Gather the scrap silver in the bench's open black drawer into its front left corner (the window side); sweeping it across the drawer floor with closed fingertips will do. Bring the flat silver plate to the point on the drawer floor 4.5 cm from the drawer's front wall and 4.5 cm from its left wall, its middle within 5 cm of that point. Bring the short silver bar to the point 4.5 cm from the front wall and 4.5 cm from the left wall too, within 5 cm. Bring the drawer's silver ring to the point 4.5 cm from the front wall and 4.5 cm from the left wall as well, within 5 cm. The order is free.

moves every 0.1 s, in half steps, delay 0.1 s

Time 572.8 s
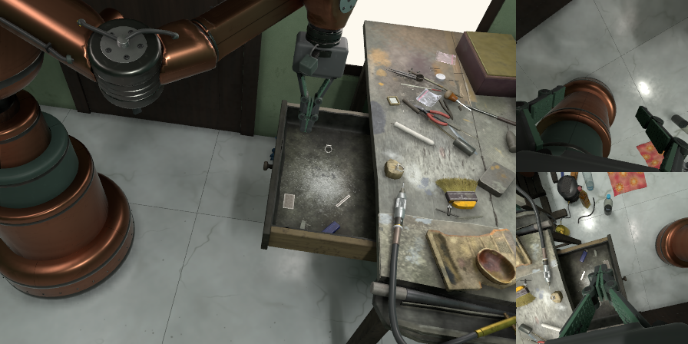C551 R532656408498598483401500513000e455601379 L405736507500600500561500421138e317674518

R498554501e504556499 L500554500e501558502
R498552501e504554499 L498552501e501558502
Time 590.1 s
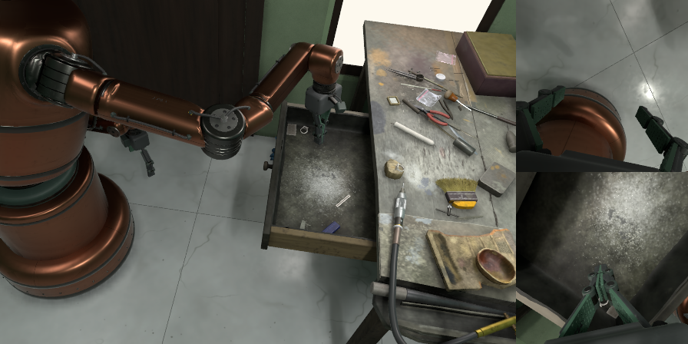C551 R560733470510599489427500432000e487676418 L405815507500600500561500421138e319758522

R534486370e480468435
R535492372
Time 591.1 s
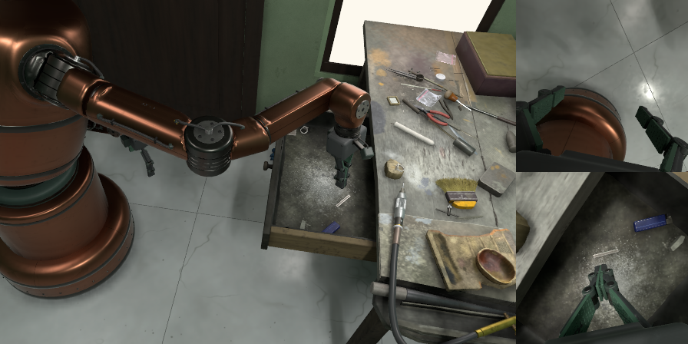C551 R571732429512599488428500431000e481669400 L405815507500600500561500421138e319758522

hold
hold
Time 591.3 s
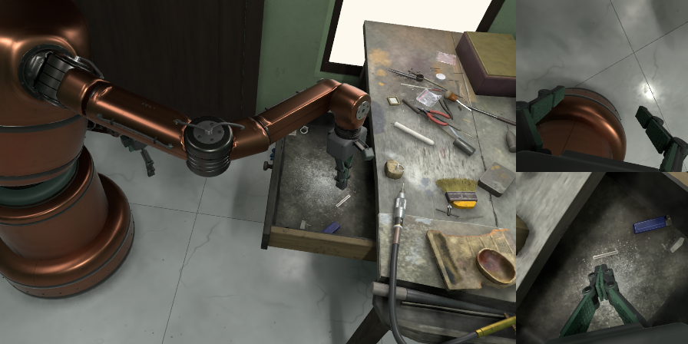C551 R571732429512598488428500431000e481669400 L405815507500600500561500421138e319758522

R509498484
R517500467
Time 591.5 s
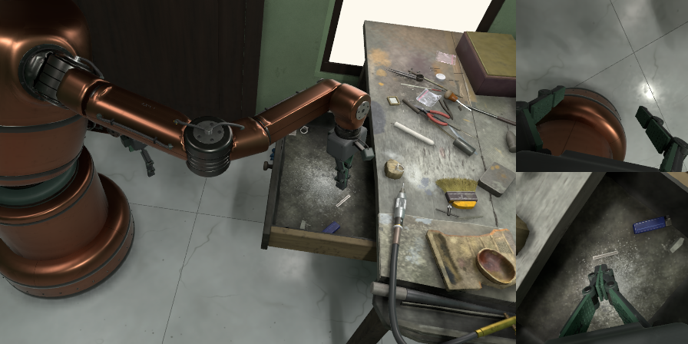C551 R571732429512598487428500431000e481669400 L405815507500600500561500421138e319758522

R529506448
R533514437
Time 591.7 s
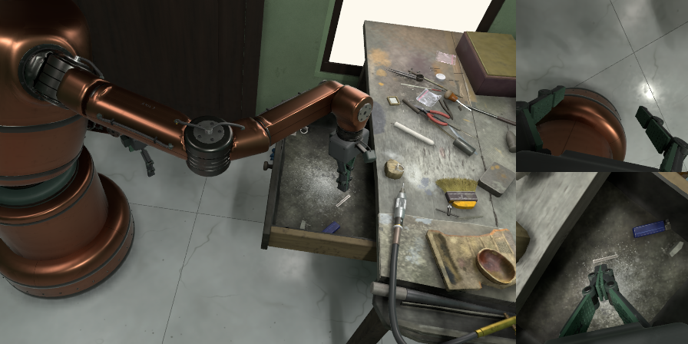C551 R572732426512598487428500431000e481669400 L405815507500600500561500421138e319758522

R530524445
R522530459
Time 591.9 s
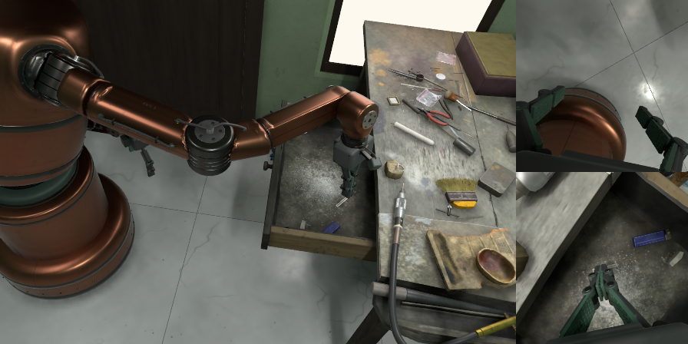C551 R575733421512599488428500431000e481670401 L405815507500600500561500421138e319758522

R513532478
R504530490
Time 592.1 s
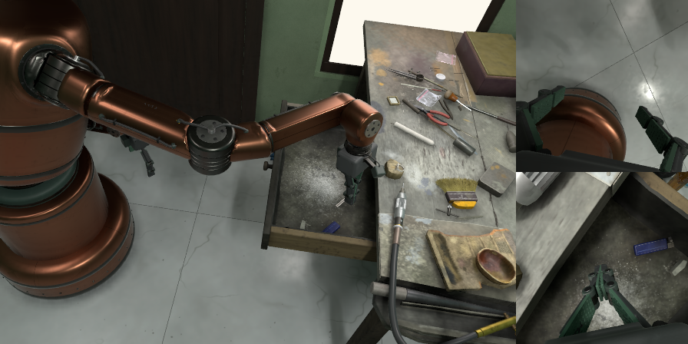C551 R577736418512599488428500431000e482671403 L405815507500600500561500421138e319758522

R494522502
R486512514499502498500
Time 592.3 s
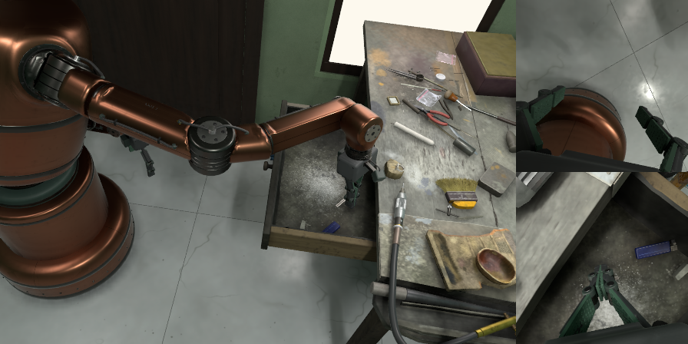C551 R577738417512599488428500431000e482672403 L405815507500600500561500421138e319758522

R474504526500508500500
R464498538500518500500
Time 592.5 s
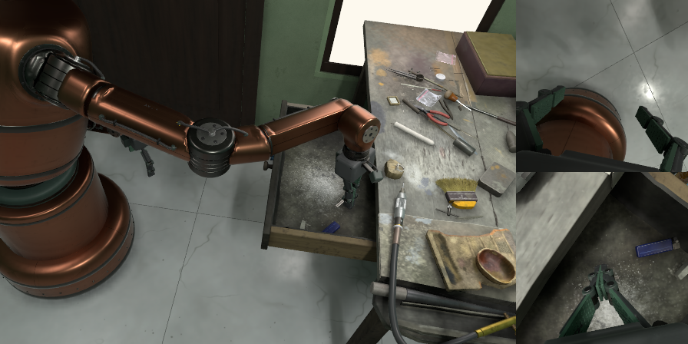C551 R576739418512598487428500431000e482673403 L405815507500600500561500421138e319758522

R451498554500528500500
R441498569500536500500e493492483
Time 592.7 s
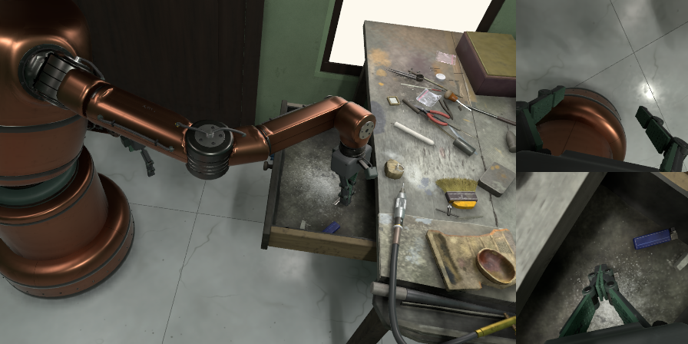C551 R573739421512598487424500435000e481672401 L405815507500600500561500421138e319758522

R436498582503542501500
R435500591503546503500
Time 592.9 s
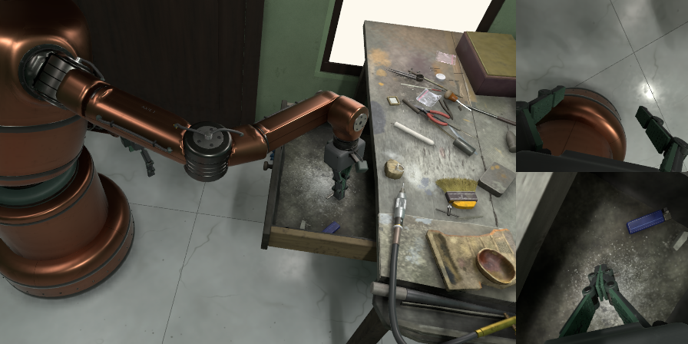C551 R569739427511598485418500442000e480672399 L405815507500600500561500421138e319758522

R439500600506548504500
R445500606506546504500
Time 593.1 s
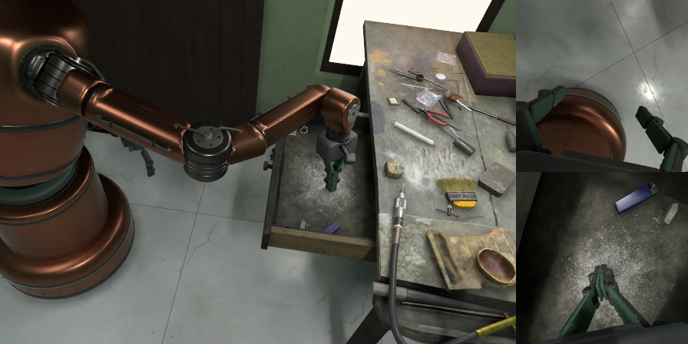C551 R564739434509599485412501453000e480672399 L405815507500600500561500421138e319758522

R452500612505534502500
R457500614505522502500
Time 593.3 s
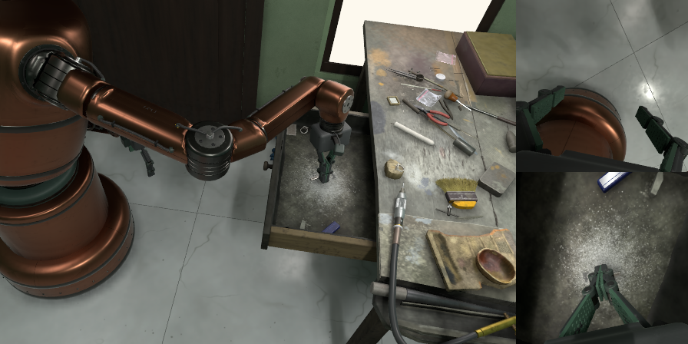C551 R560739442506599486407501464000e481673401 L405815507500600500561500421138e319758522

R459498618505510502500
R461498617
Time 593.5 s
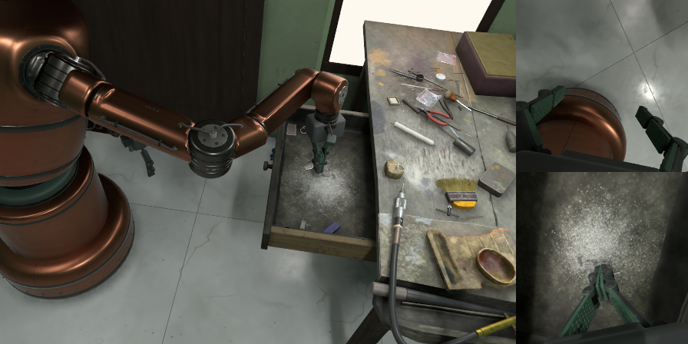C551 R557739451505599487405501470000e482675404 L405815507500600500561500421138e319758522

R462498614505500502500
R465500607
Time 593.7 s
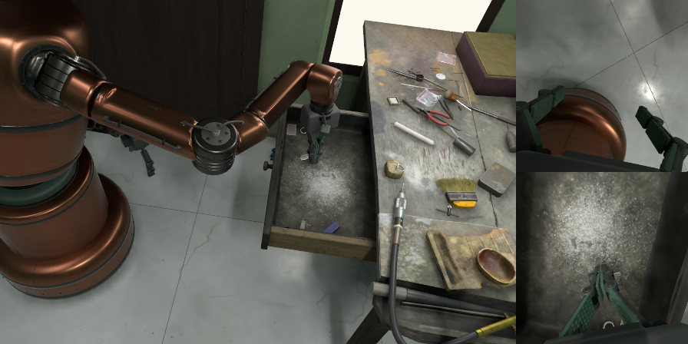C551 R554739460504599488404501471000e483677407 L405815507500600500561500421138e319758522

R471500594
R474500581503500501500
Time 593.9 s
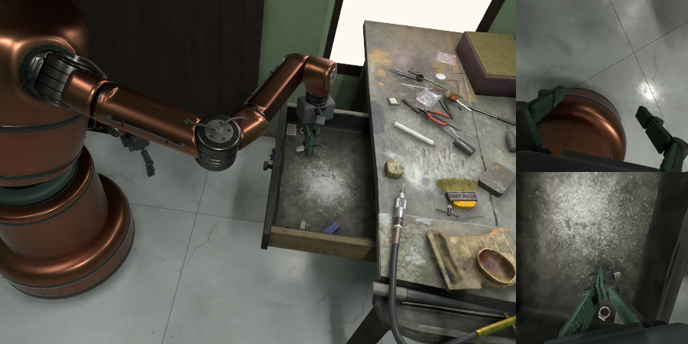C551 R551739468504599489404500470000e484679412 L405815507500600500561500421138e319758522

R480498562
R484498545
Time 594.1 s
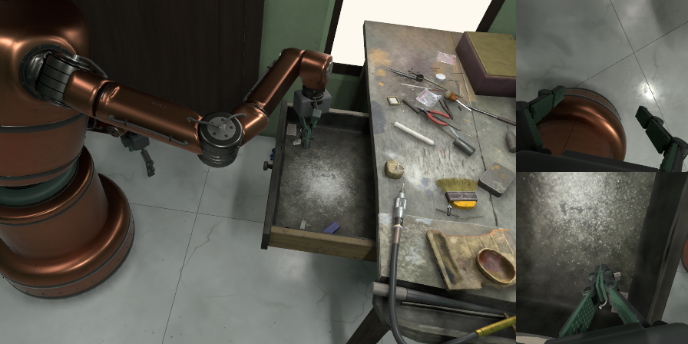C551 R549739475504599489404500470000e485680416 L405815507500600500561500421138e319758522

R491498527
hold
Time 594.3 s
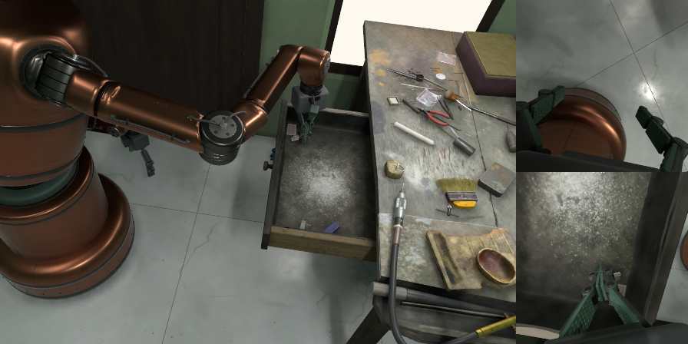C551 R548739478503599490404500471000e486681418 L405815507500600500561500421138e319758522

R498500505
hold
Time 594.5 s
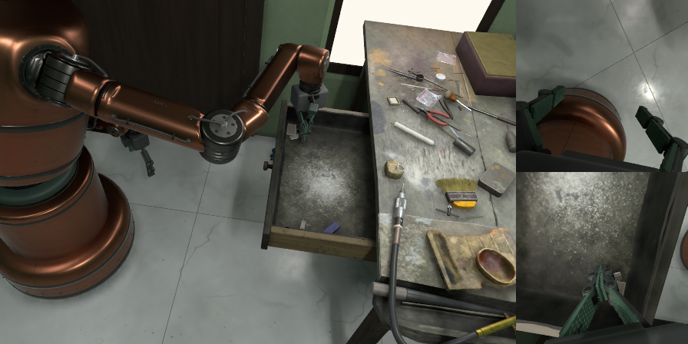C551 R548739479503599490404500471000e486681419 L405815507500600500561500421138e319758522

hold
hold
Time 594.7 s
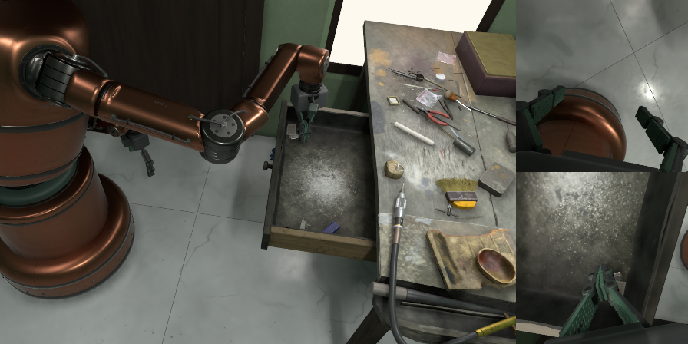C551 R548739479503599490404500471000e486681419 L405815507500600500561500421138e319758522

hold
hold
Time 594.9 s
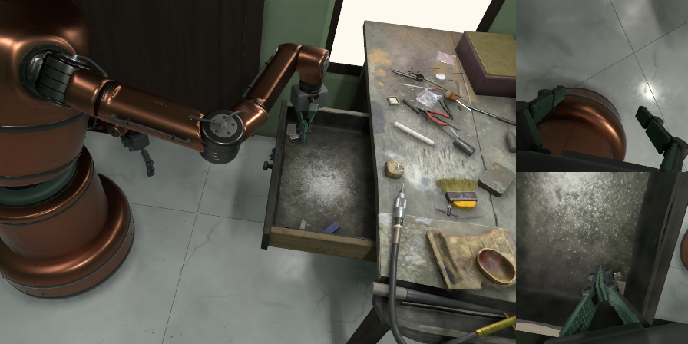C551 R548739479503599490404500471000e486681419 L405815507500600500561500421138e319758522

hold
hold
